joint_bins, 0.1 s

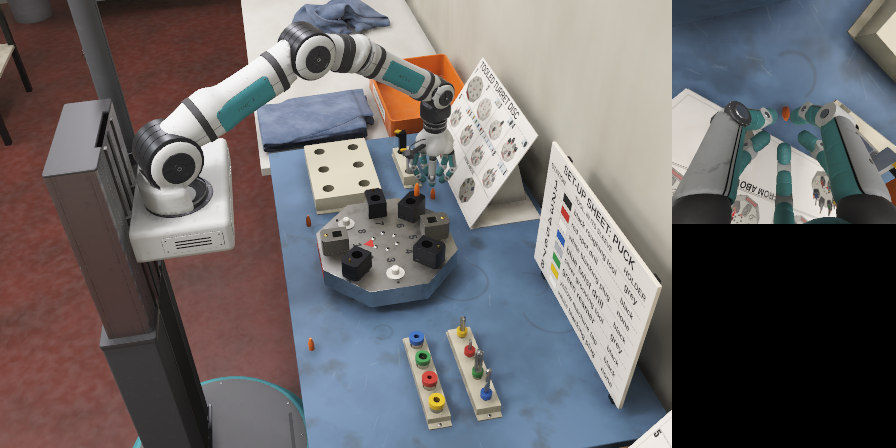R joints -23 63 64 0 53 -49, 684 267 81, -1 -1 -100, 31 95 -1, 35, tips 0 -26 147, 24 -8 147, 15 20 147, -15 21 147, -24 -8 146. Torso joints 818. Base. Camera 278 -1206 1192, 7 77 -64, 99 -14 -6

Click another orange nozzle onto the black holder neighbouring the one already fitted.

128 132 125 128 127 128 56 128 128 128 128 128 128 128 128 128 128 128 128 128 128 128 128 128 128 128
